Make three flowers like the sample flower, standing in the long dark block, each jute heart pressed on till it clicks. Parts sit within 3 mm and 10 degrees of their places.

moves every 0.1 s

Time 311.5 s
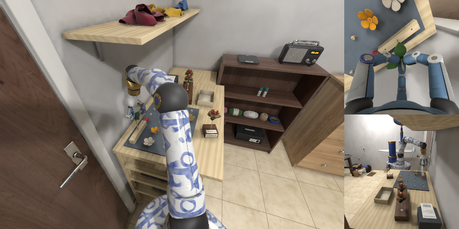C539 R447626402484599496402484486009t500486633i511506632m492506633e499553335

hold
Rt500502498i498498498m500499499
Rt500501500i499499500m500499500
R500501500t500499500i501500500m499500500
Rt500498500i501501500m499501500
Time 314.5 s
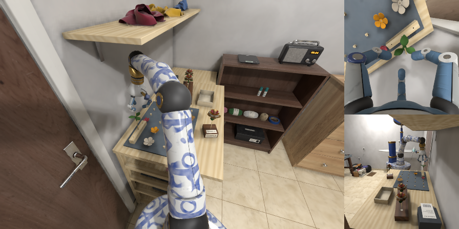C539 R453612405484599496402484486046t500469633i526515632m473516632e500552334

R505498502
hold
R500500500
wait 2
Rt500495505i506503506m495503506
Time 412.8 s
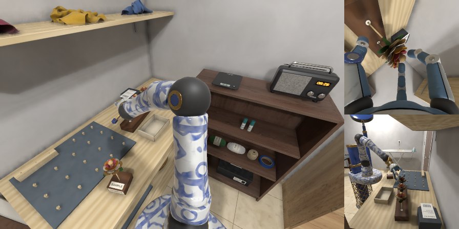C539 R434617415466549580472413541071t500418646i520511647m480512647e509542321

R505498490
R504500492
hold
R500500498
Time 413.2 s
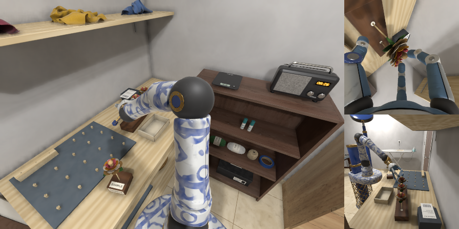C539 R436616412466549580472413541070t500418646i520511647m480512647e510540318

hold
hold
Ri497499501m503498501
hold
hold
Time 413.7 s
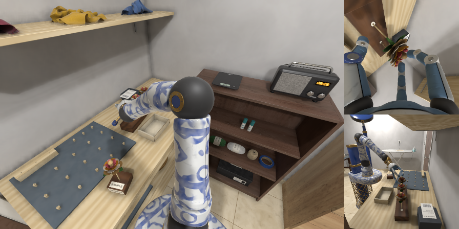C539 R436616412466549580472413541068t500418646i518511648m481511648e510540318

Ri497498500m503498500
Ri496498499m504498499
Ri496497499m504498499
Ri496497499m504498499
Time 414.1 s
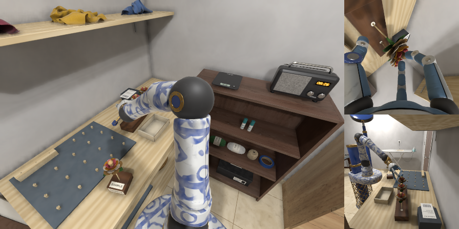C539 R436616412466549580472413541061t500418646i514508647m486508647e510540318

Ri497498499m503498499
hold
hold
R500500501
R499499503
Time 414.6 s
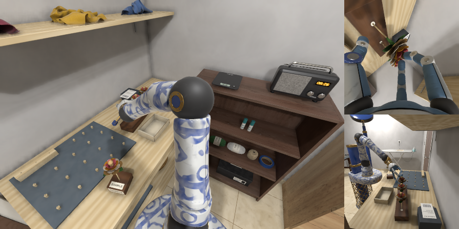C539 R436616412466549580472413541058t500418646i512507647m488507647e510540318

R499499504
R498500504
R498500504
R498500504
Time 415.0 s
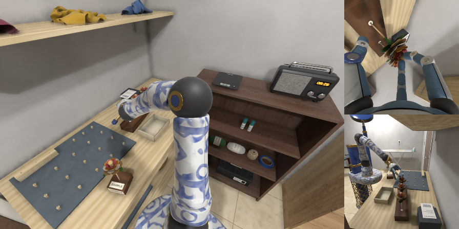C539 R435616414466549580472413541058t500418646i512507647m488507647e509541319

hold
hold
hold
R500499502
R499500503
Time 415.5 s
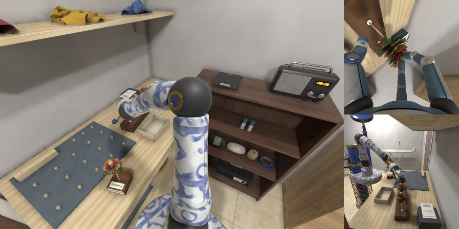C539 R435616414466549580472413541058t500418646i512507647m488507647e509541320

R499500502
hold
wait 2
R500500501
hold
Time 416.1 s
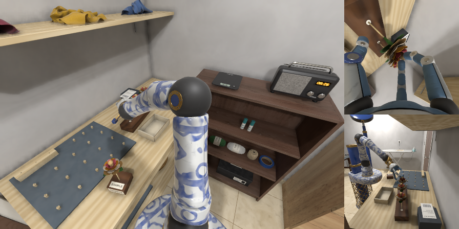C539 R435616415466549580472413541058t500418646i512507647m488507647e509542320

R499500501
hold
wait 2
R501499499
R501498498
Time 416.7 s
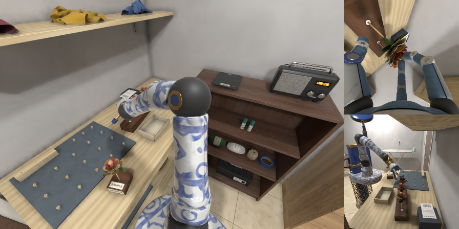C539 R434616415466549580472413541058t500418646i512507647m488507647e509542320

R502496495
R504495491
R507494485
R508494481
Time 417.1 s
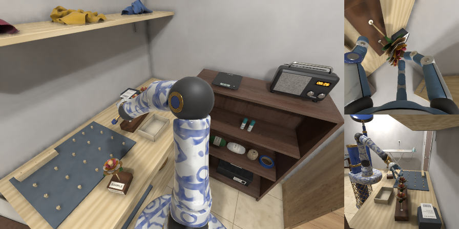C539 R436614411466549580472413541058t500418646i512507647m488507647e509539315

R506496487
R502499495
hold
hold
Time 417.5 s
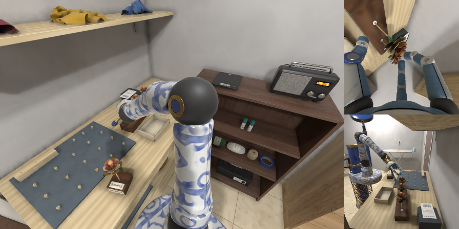C539 R437613408466549580472413541058t500418646i512507647m488507647e509538311

R499504508
R498508515
R497508515
R497504509
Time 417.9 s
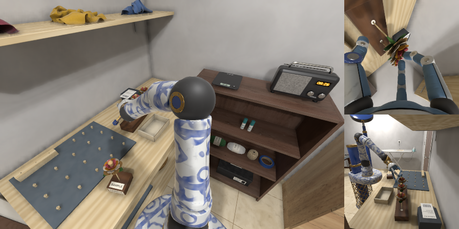C539 R437615412466549580472413541058t500418646i512507647m488507647e510540317

R497501506
R497499504
R497499502
hold
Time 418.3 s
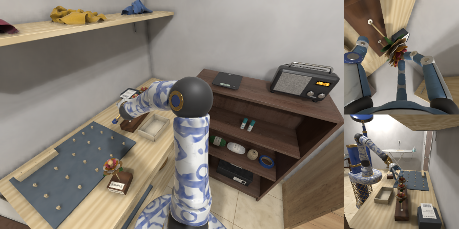C539 R436616414466549580472413541058t500418646i512507647m488507647e509541319

hold
R500500500
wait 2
R498500501
R497499502
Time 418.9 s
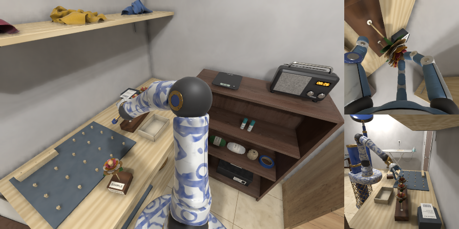C539 R435616415466549580472413541058t500418646i512507647m488507647e509541320

hold
hold
R500500500
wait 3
R500500501
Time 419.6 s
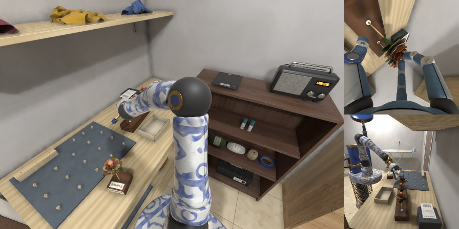C539 R434616415466549580472413541058t500418646i512507647m488507647e509542320

hold
hold
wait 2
R499499501
hold
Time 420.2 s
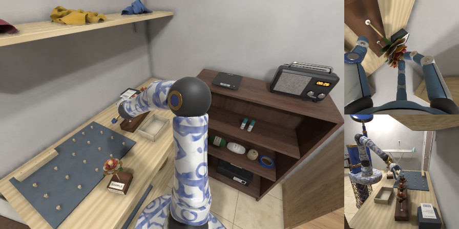C539 R434616415466549580472413541058t500418646i512507647m488507647e509542321

hold
hold
hold
R500500501
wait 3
R500499499
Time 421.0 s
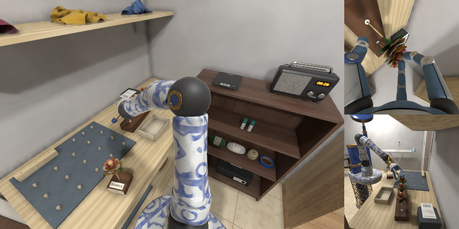C539 R434616416466549580472413541058t500418646i512507647m488507647e509542321

R501499497
R502497495
R504495492
R507494485
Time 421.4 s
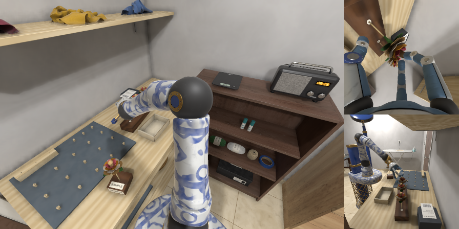C539 R435614413466549580472413541058t500418646i512507647m488507647e509541318

R508494481
R505496487
R502499496
R500500500
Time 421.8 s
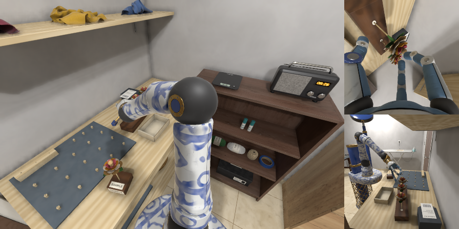C539 R437613408466549580472413541058t500418646i512507647m488507647e509538312

hold
R501499500
R503495505
R506492512499501501500
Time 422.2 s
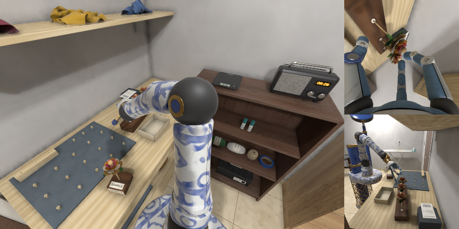C539 R438611410466549580473413541058t500418646i512507647m488507647e509538311

R511495522498501502500
R514500532497501502500
R515505536497501502500
R513507536497501502500
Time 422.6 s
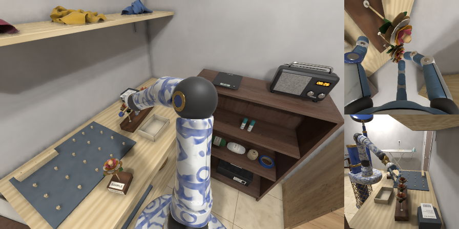C539 R443612421466551579476414545058t500418646i512507647m488507647e511540317

R510508533497500502500
R505508528497500502500
R502505519
R499503510
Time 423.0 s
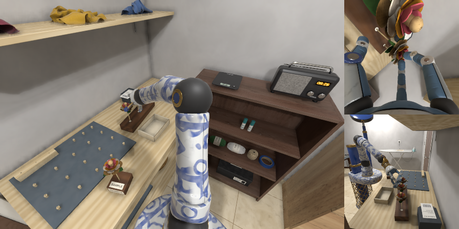C539 R446615433465553577478415548058t500418646i512507647m488507647e511545326

hold
R499500501
hold
hold
R500500504
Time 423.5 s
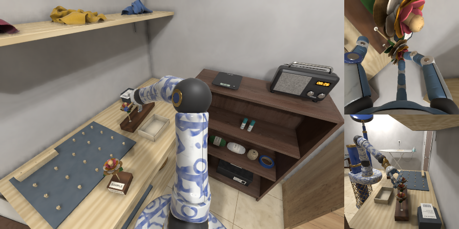C539 R445616434465553577478415548058t500418646i512507647m488507647e511546327

R499500508
R498500509
R498499507
R499499505
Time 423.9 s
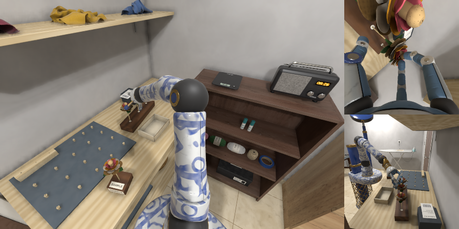C539 R445616438465553577478415548058t500418646i512507647m488507647e510547329

R499500503
hold
hold
R500499500
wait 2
R499500502
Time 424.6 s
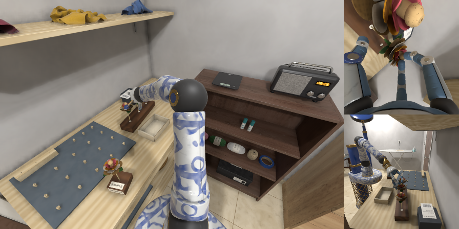C539 R444616438465553577478415548058t500418646i512507647m488507647e510547329

R498500504
hold
hold
hold
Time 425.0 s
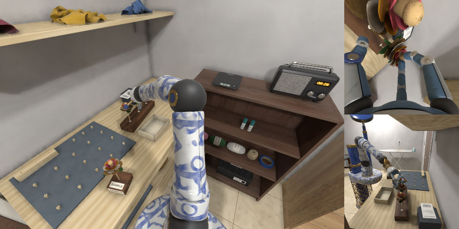C539 R444616439465553577478415548058t500418646i512507647m488507647e509548330

hold
R499500502
R498500504
hold
hold
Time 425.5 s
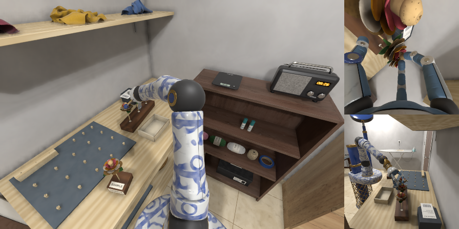C539 R443616440465553577478415548058t500418646i512507647m488507647e509548331

hold
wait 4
R500499501
hold
hold
